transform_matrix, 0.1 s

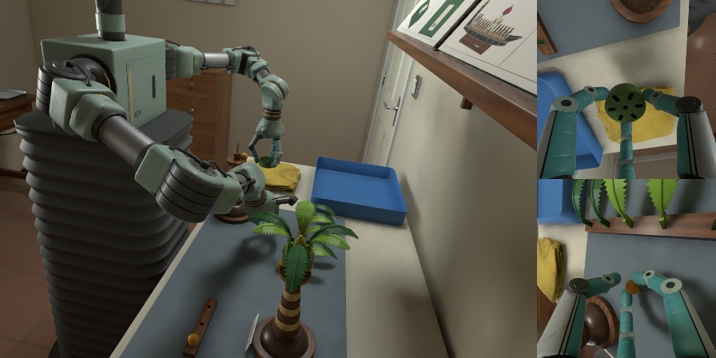R 470 30 57, 26 56 -79, -32 -72 -61, 21, tips 0 -18 146, 16 9 147, -16 10 147. L 401 292 141, 0 -1 -100, -95 -30 0, 54, tips 0 34 146, 32 -18 146, -30 -18 146. Base. Camera 571 -909 648, -12 89 -43, 98 18 10
right matrix: 0.911 -0.323 0.257 0.470 -0.413 -0.721 0.557 0.030 0.005 -0.613 -0.790 0.057; gripper: 0.021; thumb: 0.000 -0.018 0.146; index: 0.016 0.009 0.147; middle: -0.016 0.010 0.147
left matrix: 0.302 -0.953 0.002 0.401 -0.953 -0.302 -0.006 0.292 0.006 0.000 -1.000 0.141; gripper: 0.054; thumb: 0.000 0.034 0.146; index: 0.032 -0.018 0.146; middle: -0.030 -0.018 0.146
base: 0.000 0.000 0.000

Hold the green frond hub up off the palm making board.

right matrix: 0.915 -0.311 0.256 0.470 -0.402 -0.727 0.556 0.029 0.014 -0.612 -0.791 0.043; gripper: 0.006; thumb: 0.000 -0.018 0.147; index: 0.008 0.008 0.143; middle: -0.008 0.009 0.144
left gripper: 0.039; thumb: 0.000 0.031 0.145; index: 0.026 -0.016 0.145; middle: -0.026 -0.015 0.145
